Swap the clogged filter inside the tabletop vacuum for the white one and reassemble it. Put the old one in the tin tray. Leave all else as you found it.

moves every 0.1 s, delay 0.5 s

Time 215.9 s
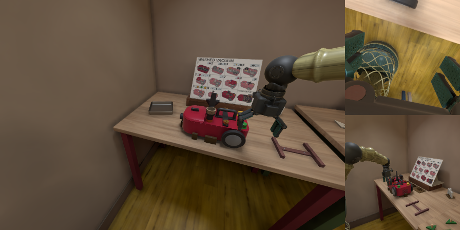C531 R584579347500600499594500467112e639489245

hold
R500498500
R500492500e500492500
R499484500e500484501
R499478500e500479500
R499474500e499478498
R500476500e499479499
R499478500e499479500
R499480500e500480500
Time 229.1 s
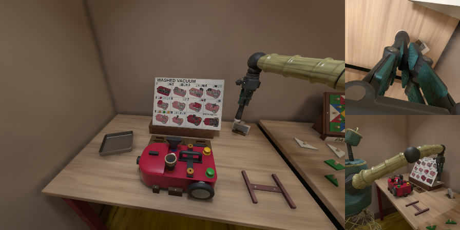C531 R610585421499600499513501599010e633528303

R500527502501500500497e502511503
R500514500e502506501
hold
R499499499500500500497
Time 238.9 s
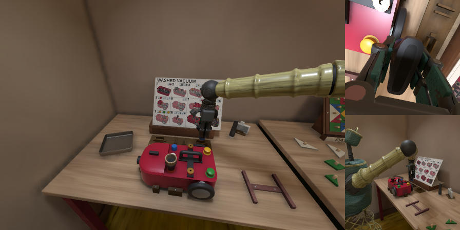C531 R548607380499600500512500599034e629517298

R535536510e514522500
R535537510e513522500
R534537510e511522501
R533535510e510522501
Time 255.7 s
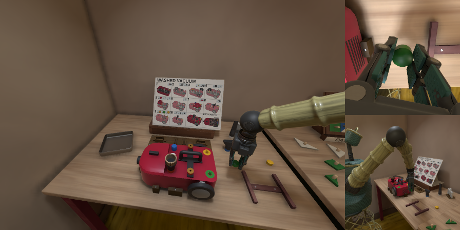C531 R578626346500600500589500454029e637497268

R540520517500512499500e510517506
R540520518500511499500
R538520517501511500500
R530517513501509500500
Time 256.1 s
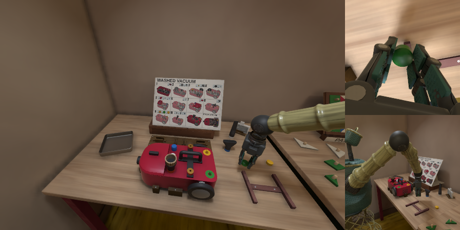C531 R599637355499600500577500437029e643506270

R520515508501505499500
R508512505500502499500
R501509502e501506505
R499505500
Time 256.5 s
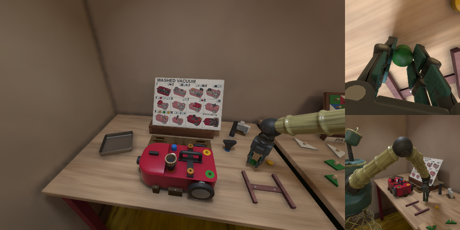C531 R617646363499600499565500424029e648514273

R499502499501500500500
hold
hold
R499501500500500500515
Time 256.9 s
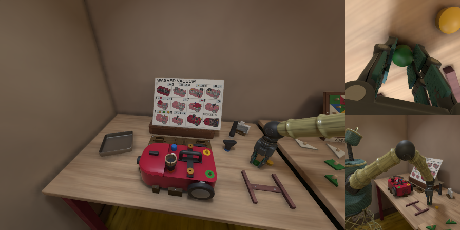C531 R623651365500600499561500421029e648517275

hold
hold
hold
R500499500
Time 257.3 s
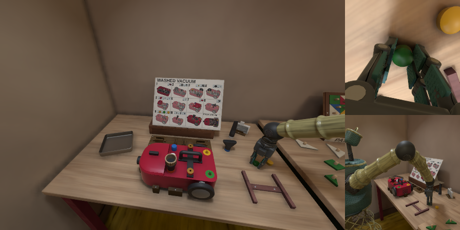C531 R623652365500600500561500421029e649517276

hold
hold
hold
R499488500
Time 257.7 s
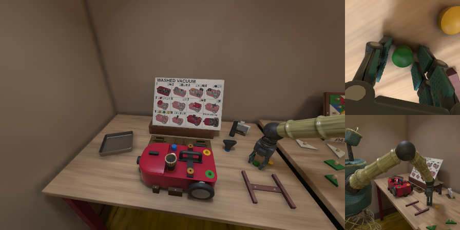C531 R622652365500600500561500421044e649518276

R495477499500501500494
R481471494500505500500e492481491
R466471488500509500500e486475493
R457472486499511500500e480471495
R454473485499512500500e476470497
R454474485500513500500e475470497
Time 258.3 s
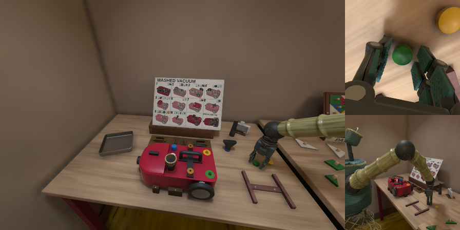C531 R622647365500600500561500421041e648515274

R455474485500512501500e474471496
R455475485500512501500e473473496
R455475485499512500500e472474495
R454474485499512500500e471474495
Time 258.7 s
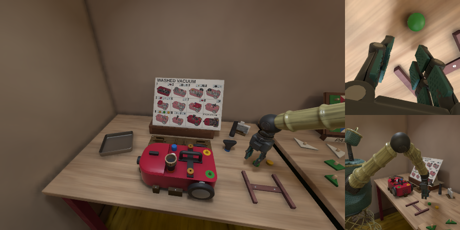C531 R607636360500600500550500413038e643506272

R454474485500512501500
R454474485500512501500
R454474485500512501500e469476492
R455475485500513501500e470479491
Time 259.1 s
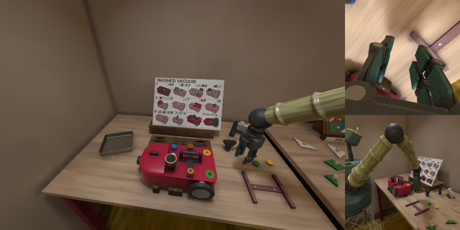C531 R585624353501600500530500405038e627489269

R454476485499513501500e469480491
R453479485499512501500e466481492
R451483485500512501500e463481494
R449490484500512501500e461484497
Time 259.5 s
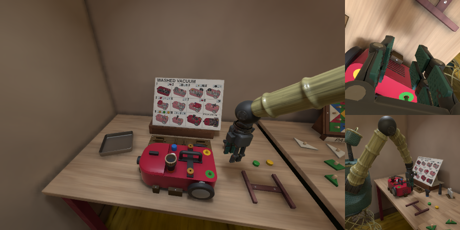C531 R568614347501600500514500401038e616480267

R448497483500512501500e458487500
R452509485500513501500e455491507
R457520487500513501500e454495513
R469524491500510501500
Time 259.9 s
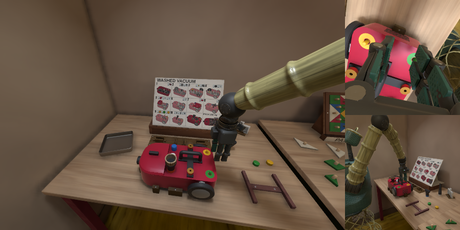C531 R548604340501600500495500400038e601471263

R482522494500507501500
R492513498
R498504500500501501500
hold
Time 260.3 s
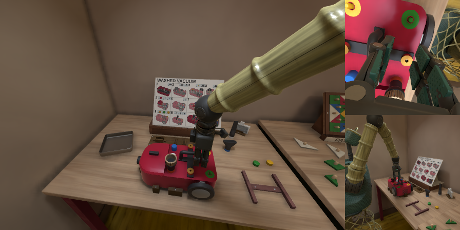C531 R526605333501600500476500403038e581464263

hold
R499506500500496500500
R499513500500492500500
R499516500500491501500
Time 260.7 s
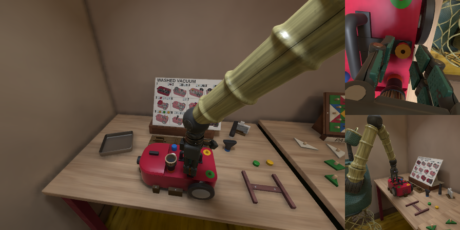C531 R519613331500600500467500406038e568464268

R499514499500492501500e505507514
R500508499500495500500
hold
hold
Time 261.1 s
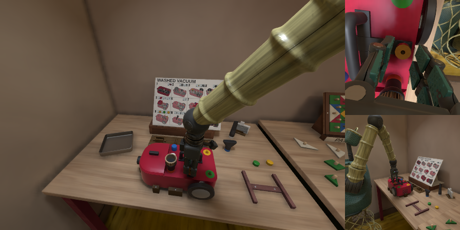C531 R519615331500600500473500404038e568465271

R499500499500500500479
hold
R500500500
hold
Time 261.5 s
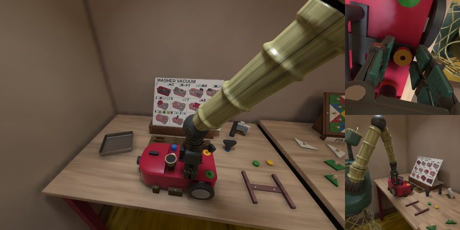C531 R519619331499600500480500402038e569467275

hold
hold
R500500500500484500490
R500500500500467500500e530511511
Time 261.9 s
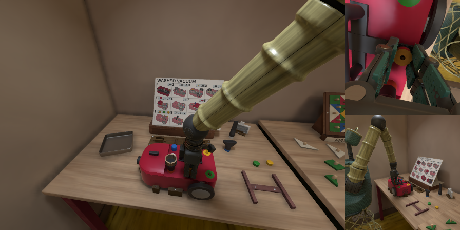C531 R519619330499600500480500402025e569467275

R500500500499456500500e541517515
R500500500499450499500e545522518
R500500500500448499500
R500500501499447500500e544527519
R499500501499446500500e544531520
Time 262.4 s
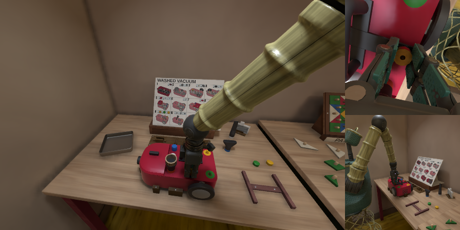C531 R519619330499600500497500400024e571468275

R499500501499446499500e540532520
R499500501499446499500
R499500501499447499500e529530516
R498500501500447499500e526530516
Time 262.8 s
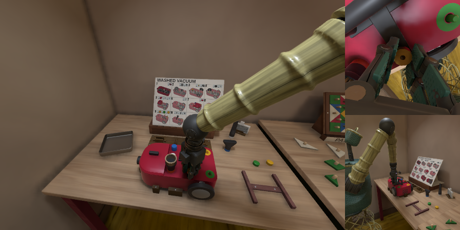C531 R519619330500600500566500425024e589476282

R498500501500447499500e522529515
R498500501500447499500e519527514
R498500500501447499500e517526512
R498500500501446499500e515525511
